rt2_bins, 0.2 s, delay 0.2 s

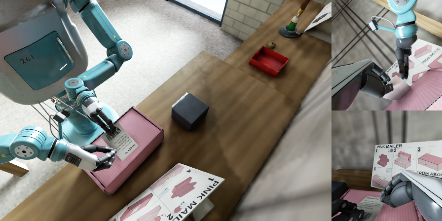R 604 -59 928, 10 71 -70, 99 -14 0, 0, tips 15 41 124, 21 51 126, 4 51 125. L 544 -14 933, 82 -2 -57, -57 1 -82, 0, tips 16 -41 123, 21 -53 125, 4 -53 125. Base. Camera 880 -97 1516, -36 39 -85, 75 67 -1

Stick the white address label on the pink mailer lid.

0 128 138 122 128 128 128 255 128 128 128 128 128 128 128 128 128 127 128 120 128 144 128 253 128 128 128 128 128 128 128 128 128 128 128 128
